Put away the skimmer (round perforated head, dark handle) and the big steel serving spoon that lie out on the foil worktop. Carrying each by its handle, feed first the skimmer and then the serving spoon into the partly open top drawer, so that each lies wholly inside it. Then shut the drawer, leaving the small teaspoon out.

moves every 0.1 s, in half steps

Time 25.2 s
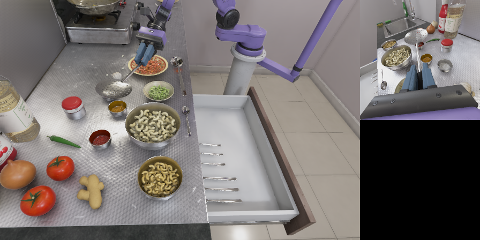C547 R475599403471545416406501533017e525516463

R591496431497484497500
R592500432497484497500
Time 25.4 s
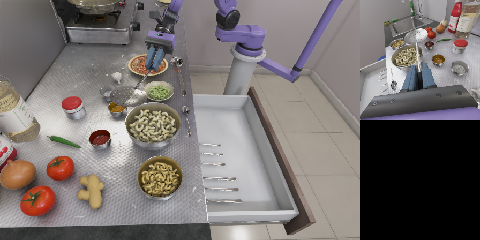C547 R486599395476544414404502528017e529514459

R591504434497484497500
R592508435497484495500
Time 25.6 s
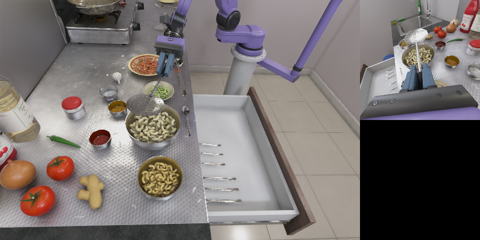C547 R496599388481544412403503522017e532514454

R592512435498486493500
R591514437499488492500
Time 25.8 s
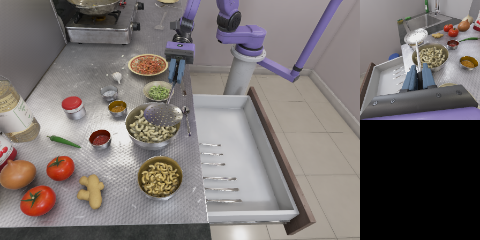C547 R506600381487544411402506517017e534514449

R593518438501490490500
R591522439501492490500e525510450
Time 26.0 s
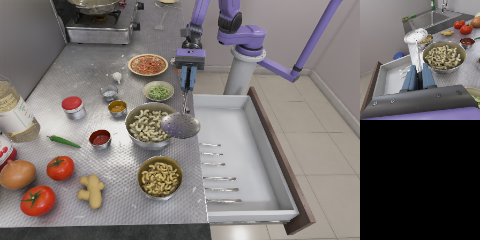C547 R516602374492544411401510513017e537514443

R593526441502494489500e527516452
R594532445503496487500e532518449
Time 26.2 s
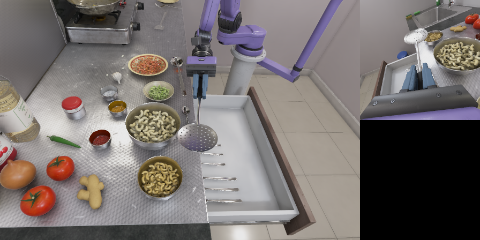C547 R527605368496545411402514511017e540515437

R593536449503500487500e539522444
R589542454506502487500e546524445
